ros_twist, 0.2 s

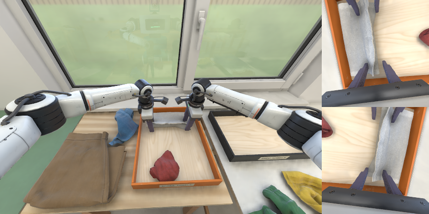R 584 -143 26, 10 7 -99, 99 4 11, 54. L 576 51 25, 11 -7 -99, -99 -4 -10, 54. Base. Head 0 41. Camera 154 0 530, 75 0 -66, 0 -100 0

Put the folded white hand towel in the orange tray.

right_twist: {linear: {x: 0.000, y: 0.000, z: 0.000}, angular: {x: 0.00, y: 0.00, z: 0.00}}
right_gripper: {position: 0.054}
left_twist: {linear: {x: 0.000, y: -0.004, z: 0.039}, angular: {x: -0.09, y: 0.01, z: 0.00}}
left_gripper: {position: 0.050}
cmd_vel: {linear: {x: 0.000, y: 0.000}, angular: {z: 0.00}}
head: {pan: 0.00, tilt: 0.00}
